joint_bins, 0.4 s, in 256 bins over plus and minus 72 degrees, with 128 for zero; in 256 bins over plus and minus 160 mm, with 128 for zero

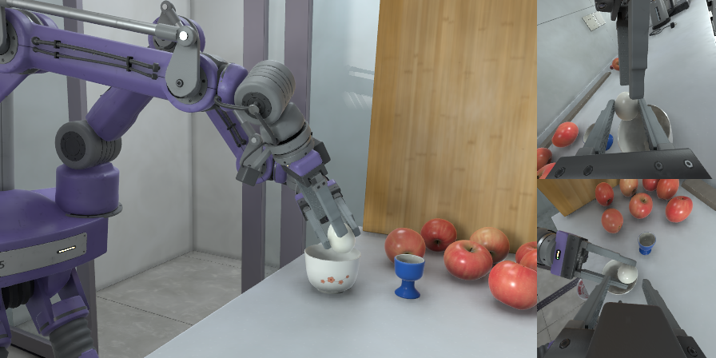R joints -23 48 94 27 65 -47, 613 213 132, 11 55 -83, 89 -43 -17, 58. L joints 22 39 137 77 60 -114, 619 239 103, 75 -59 -30, -66 -63 -41, 41. Torso joints 278. Camera 1018 -414 320, -64 75 -16, 76 65 2

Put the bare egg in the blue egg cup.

126 130 103 113 134 136 186 129 131 110 118 123 161 123 128
